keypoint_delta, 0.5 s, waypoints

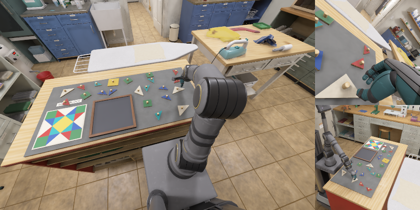R 166 512 542, 0 100 3, 14 -3 99, 21, tips 13 22 104, 18 56 105, 4 56 105. Base. Head -14 54. Camera 574, 0 81 58, 100 0 0

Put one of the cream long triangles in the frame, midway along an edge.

R479500495500500504498501495t500499500i500500500m500501500 B500500500
